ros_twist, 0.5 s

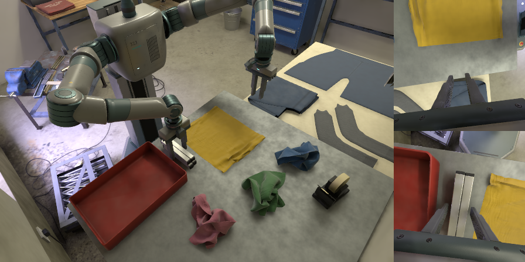R 556 -198 25, 0 -1 -100, -2 100 -1, 61. L 635 246 118, 0 0 -100, -100 -1 0, 32. Base. Camera 1134 -585 887, -51 45 -73, 70 71 -5

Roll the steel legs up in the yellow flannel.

right_twist: {linear: {x: 0.001, y: 0.001, z: -0.009}, angular: {x: 0.00, y: 0.00, z: 0.00}}
right_gripper: {position: 0.061}
left_twist: {linear: {x: 0.000, y: 0.000, z: 0.000}, angular: {x: 0.00, y: 0.00, z: 0.00}}
left_gripper: {position: 0.032}
cmd_vel: {linear: {x: 0.000, y: 0.000}, angular: {z: 0.000}}
